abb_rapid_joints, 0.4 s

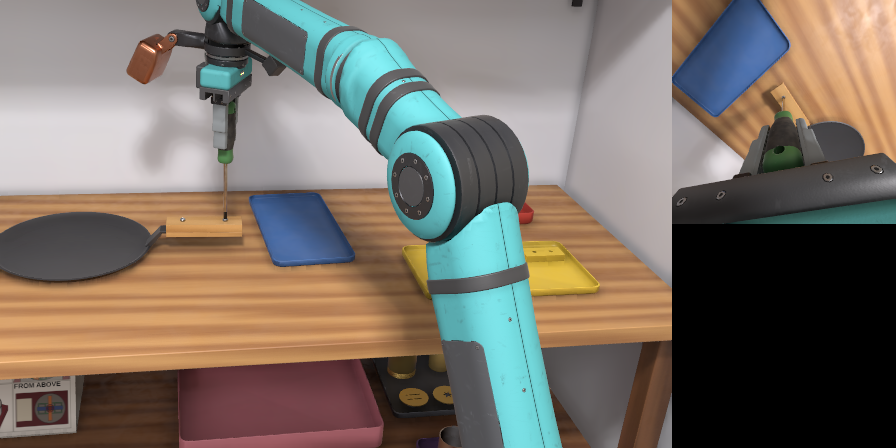R joints -36 21 63 1 94 -45, 714 477 197, 0 3 -100, -99 17 0, 32. Camera -545 247 636, 91 3 -42, 6 -100 6
MoveAbsJ [-35.8,21.3,63.2,1.3,94.0,-44.6], vmax, fine, tool0;
g_MoveTo 31.6;

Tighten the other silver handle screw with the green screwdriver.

MoveAbsJ [-36.3,21.2,63.7,-0.4,93.2,13.7], vmax, fine, tool0;
g_MoveTo 21.8;
